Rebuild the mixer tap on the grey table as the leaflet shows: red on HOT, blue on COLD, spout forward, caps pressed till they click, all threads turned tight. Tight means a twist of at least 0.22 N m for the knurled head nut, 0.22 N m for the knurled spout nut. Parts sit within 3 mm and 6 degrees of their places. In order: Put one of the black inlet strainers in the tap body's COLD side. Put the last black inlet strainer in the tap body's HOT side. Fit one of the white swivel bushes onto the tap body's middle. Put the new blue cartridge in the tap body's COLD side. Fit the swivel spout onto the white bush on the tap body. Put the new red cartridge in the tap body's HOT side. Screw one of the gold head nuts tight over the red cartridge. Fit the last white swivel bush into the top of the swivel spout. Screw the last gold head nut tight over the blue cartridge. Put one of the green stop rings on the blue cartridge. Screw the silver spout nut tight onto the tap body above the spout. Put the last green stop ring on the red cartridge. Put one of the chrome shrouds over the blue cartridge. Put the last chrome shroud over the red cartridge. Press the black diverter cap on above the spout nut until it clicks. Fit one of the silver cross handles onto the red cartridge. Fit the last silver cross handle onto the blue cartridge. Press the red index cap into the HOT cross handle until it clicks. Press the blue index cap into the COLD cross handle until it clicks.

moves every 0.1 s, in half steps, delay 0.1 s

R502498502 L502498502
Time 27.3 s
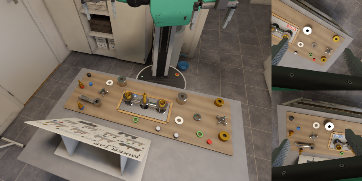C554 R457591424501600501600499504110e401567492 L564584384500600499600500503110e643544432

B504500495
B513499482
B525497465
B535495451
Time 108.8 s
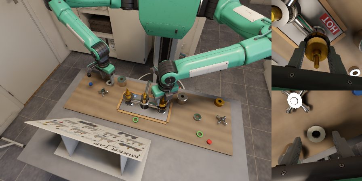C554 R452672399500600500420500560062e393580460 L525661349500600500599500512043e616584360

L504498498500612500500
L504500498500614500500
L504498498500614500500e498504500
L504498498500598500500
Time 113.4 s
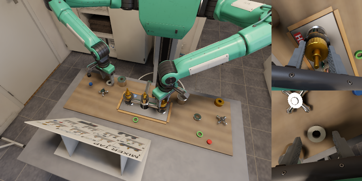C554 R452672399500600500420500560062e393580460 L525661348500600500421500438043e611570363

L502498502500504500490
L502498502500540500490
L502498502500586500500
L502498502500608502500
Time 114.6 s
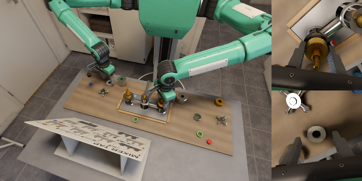C554 R452674399501600500425500566062e393580459 L524661349500600499484501599043e614579361

R506524503500520502500e494536495 L506498501502612500500
R504522502500512500500 L506498499502612500500
R504518502 L506498499502612500500e502512498
R504510500 L506498499502612500500
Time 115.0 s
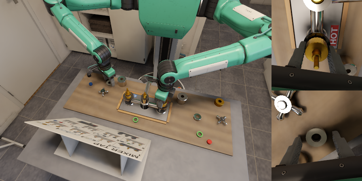C554 R453679400500600501432500573062e392586459 L524661349500600499565501576043e615582360

R504504500498500500460 L506498499502614500500
R502502500500500500460 L506498497500612500500e498512498
R502500502500500500460 L506498497500612500500
R502498502500500500490 L504500496498614500500
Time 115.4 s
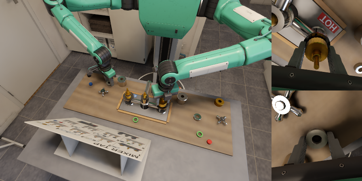C554 R453680399501600500432500573041e392586459 L525661349500600500600500500043e616585360

R502498500500500500490 L504500496498614500500e498506500
R502498500500500502490 L504500496500612500500
L504500496500608500500
R504498500500500500500 L502498496500574500500
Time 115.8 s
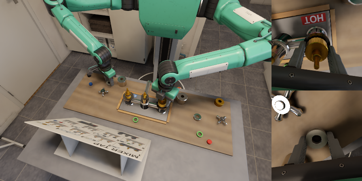C554 R453680400500600500432500573040e392587459 L525661349500600500566500425043e616586360

L502498498500530500500
L504498498498508500500
R502498502
L504498502500500500500
hold
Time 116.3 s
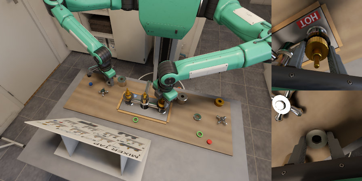C554 R453680399500600500432500573040e392587459 L525661349500600500556500417043e616587360

hold
hold
L502498502
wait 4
L502498502500500500513
hold
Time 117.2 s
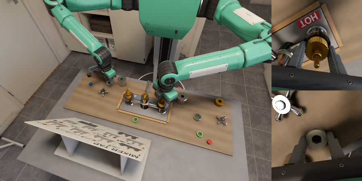C554 R453680399500600500432500573040e392587459 L525661349500600500556500417054e616587360

hold
hold
R502494500 L504494500
R502482500 L506484501498502500500
R506464499 L512466501498500500500
